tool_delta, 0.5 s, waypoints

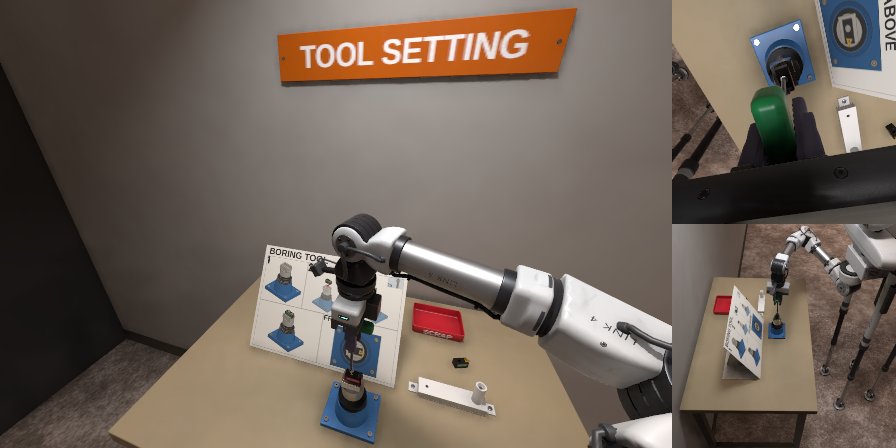R 34 409 360, 0 100 0, 39 0 92, 17. Base. Camera 640, 0 41 91, 100 0 0

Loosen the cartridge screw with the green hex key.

R501499500500500626483 B500500500
